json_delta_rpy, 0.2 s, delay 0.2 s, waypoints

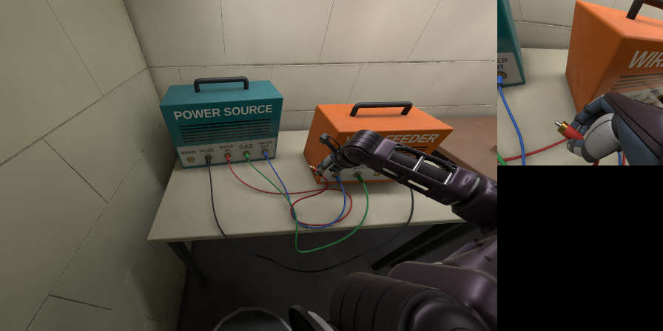R 398 -425 954, 24 35 -91, 45 -87 -21, 10, tips 12 27 104, 20 49 105, 5 50 105, -9 35 47, -18 35 43. Base. Head -24 43. Camera 125 -37 1362, 67 -30 -68, -41 -91 0

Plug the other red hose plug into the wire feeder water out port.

{"arm": {"position": {"x": -47.6, "y": -100.3, "z": -10.3}, "rotation": {"roll": -3.0, "pitch": -0.1, "yaw": -17.5}, "grip": 0.00, "thumb": {"thumb_x": 2.4, "thumb_y": 19.9, "thumb_z": -7.5}, "index": {"index_x": -2.0, "index_y": -10.3, "index_z": -3.8}, "middle": {"middle_x": 0.1, "middle_y": -7.8, "middle_z": -3.6}, "ring": {"ring_x": 0.8, "ring_y": -0.7, "ring_z": 0.7}, "little": {"little_x": 0.3, "little_y": 0.0, "little_z": -0.1}}, "base": {"forward": 0.2, "left": -0.1, "turn_left": 0.0}, "head": {"pan": 0.0, "tilt": 0.1}}
